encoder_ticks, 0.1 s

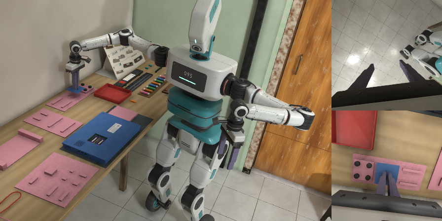R joints 78 100 -92 70 -83 77 -136, 263 -716 70, 1 0 -100, 96 28 1, 7. L joints 83 88 -72 132 -82 98 9, 304 355 175, 0 -1 -100, -57 -82 1, 94. Torso joints 360. Base. Camera 1450 816 1094, -70 -50 -51, -63 77 12
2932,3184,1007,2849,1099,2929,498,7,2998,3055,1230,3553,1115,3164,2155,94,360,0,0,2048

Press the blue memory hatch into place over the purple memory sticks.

2952,3186,1015,2967,1065,2950,726,0,2996,3055,1228,3553,1113,3161,2154,94,361,0,0,2048
